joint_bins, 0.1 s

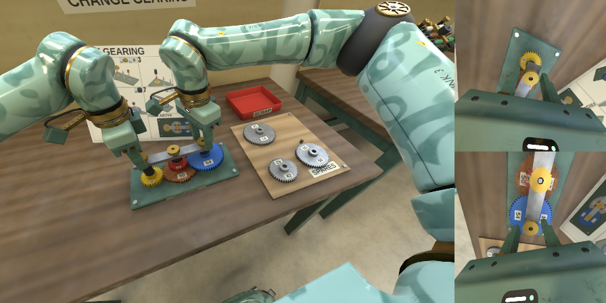R joints 122 23 -100 96 -108 103 -74, 530 -72 106, 0 -1 -100, 92 40 -1, 43. L joints 102 25 -75 99 -139 130 128, 527 88 103, 0 0 -100, 98 19 0, 43. Torso joints 175. Base. Camera 217 -27 413, 62 -23 -75, -35 -94 0

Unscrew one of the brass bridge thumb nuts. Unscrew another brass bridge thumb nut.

126 128 131 128 124 131 174 100 134 129 121 127 138 120 86 99 128 128 128 128
